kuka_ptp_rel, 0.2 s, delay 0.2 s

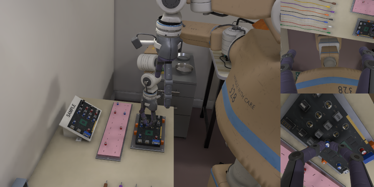R joints 80 56 -110 109 -65 -14 18, 310 -363 48, 0 0 -100, -55 84 0, 6, tips 0 -11 146, 0 11 146. L joints 158 -16 -133 74 -32 78 -73, 347 9 470, 0 0 -100, 0 -100 0, 126, tips 0 75 146, 0 -74 147. Torso joints 570. Base. Camera 493 626 848, -12 -83 -54, -99 11 6

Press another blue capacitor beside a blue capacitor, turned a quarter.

R: PTP_REL {A1 -0.33, A2 0.01, A3 -0.09, A4 -0.29, A5 0.38, A6 -0.15, A7 -0.35}
R: GRIP(0.0)
